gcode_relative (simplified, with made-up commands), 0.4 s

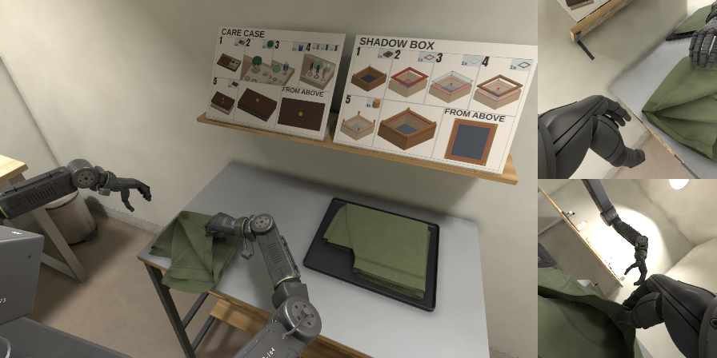R 583 30 69, 9 66 -75, -10 76 65, 0, tips 13 33 105, 16 43 106, 4 40 106, -11 38 102, -24 40 92. L 596 279 131, -1 -15 -99, -94 35 -5, 48, tips 12 -9 104, 18 -69 105, 3 -70 105, -10 -70 102, -23 -72 92. Base. Camera 17 -374 782, 75 26 -60, 30 -95 -3

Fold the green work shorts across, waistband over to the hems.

T1 G91 G1 X-11.3 Y8.4 Z13.5 A-7.0 B-6.3 C5.8 S0.0
T2 G91 G1 X0.0 Y0.0 Z0.0 A0.0 B0.0 C0.0 S47.9
